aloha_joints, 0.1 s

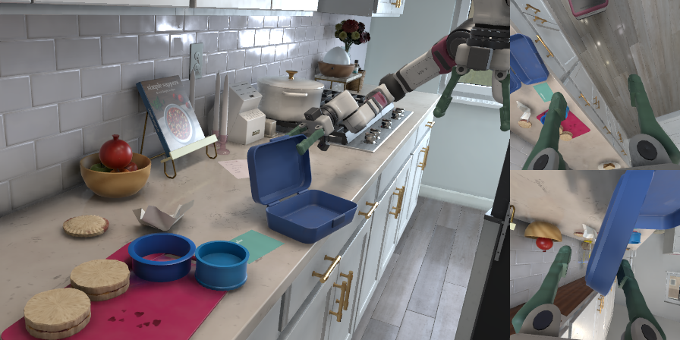R joints -26 52 107 1 -20 63, 405 -506 158, 87 -17 -46, 26 95 14, 75. L joints 93 -1 28 -161 114 -152, 537 -42 348, 0 0 -100, 0 100 0, 100. Torso joints 928. Camera 1454 199 518, -75 -58 -33, -63 77 8
[1.631, -0.025, 0.483, -2.808, 1.990, -2.660, 1.00, -0.451, 0.907, 1.865, 0.025, -0.356, 1.099, 0.75, 0.928]

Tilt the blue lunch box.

[1.626, -0.025, 0.496, -2.808, 1.998, -2.658, 1.00, -0.490, 0.919, 1.880, -0.078, -0.338, 1.218, 0.75, 0.928]
